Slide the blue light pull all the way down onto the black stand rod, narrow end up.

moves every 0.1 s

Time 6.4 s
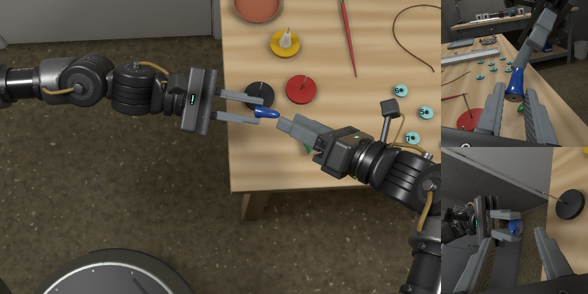C573 R531693325423533555557573536046e556655232 L521699330598509485483536408022e390696339

R500500500
hold
hold
R497501502
R493503505
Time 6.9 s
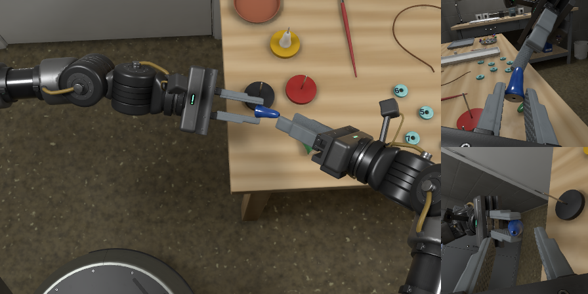C573 R531693325423533555558573536046e556656232 L521699330598509485483535408022e390696339

R489505508500500501500
R488506509501501502500
R488506508
R488505507
R491503507
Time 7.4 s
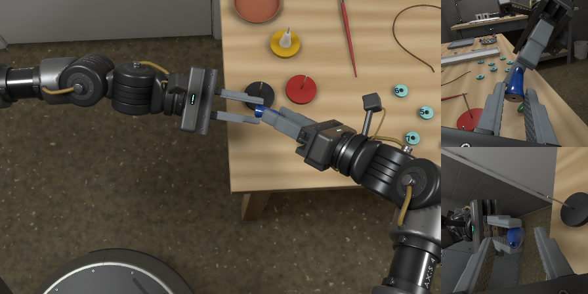C573 R525696329423531556557574537046e553659234 L521699330598509485483535408022e390696339

R493503505
R497502503
hold
R500500500
R500500500500500500460
R499500500500500500460
